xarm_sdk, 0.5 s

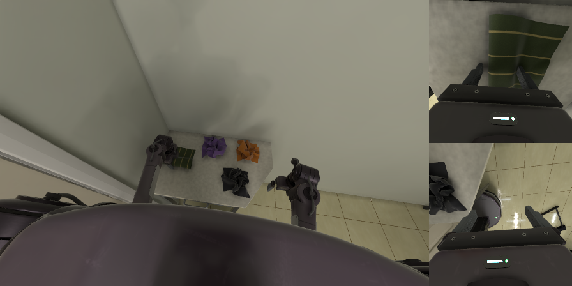R 345 -277 905, 0 0 -100, 0 -100 0, 110. L 453 306 818, 0 0 -100, 100 -4 0, 76. Base. Head 9 57. Camera 123 11 1598, 53 8 -84, 15 -99 0
right.set_servo_cartesian([345.4, -277.4, 904.7, -180.0, 0.1, 0.0])
right.set_gripper_position(850)
left.set_servo_cartesian([453.0, 306.4, 817.6, -180.0, -0.2, 87.5])
left.set_gripper_position(589)
base.move(0.0, 0.0, 0.0)
head.move(8.7, 57.2)

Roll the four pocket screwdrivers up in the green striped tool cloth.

right.set_servo_cartesian([345.6, -277.3, 904.6, -180.0, 0.1, 0.0])
left.set_servo_cartesian([454.0, 306.5, 816.0, -180.0, -0.2, 87.5])
left.set_gripper_position(558)
